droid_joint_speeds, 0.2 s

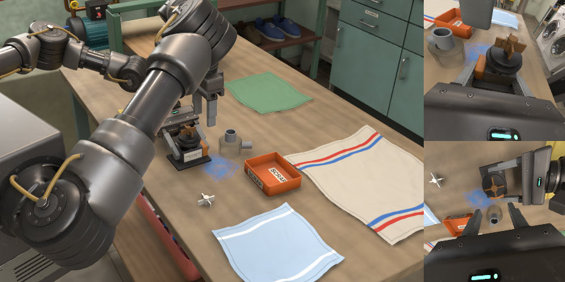R joints 118 -7 -120 64 -72 39 -2, 592 -17 124, 1 0 -100, 30 95 0, 57. L joints 87 24 -111 76 -14 50 -117, 567 6 24, -28 -87 -41, -95 30 0, 72. Torso joints 642. Camera -175 -752 736, 62 57 -54, 68 -73 1

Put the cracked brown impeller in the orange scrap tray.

[0.11, 0.06, 0.10, 0.60, 0.29, -0.13, 0.64, 0.48, 0.01, 0.00, 0.00, 0.01, 0.00, 0.00, 0.01, 0.43, -0.004]
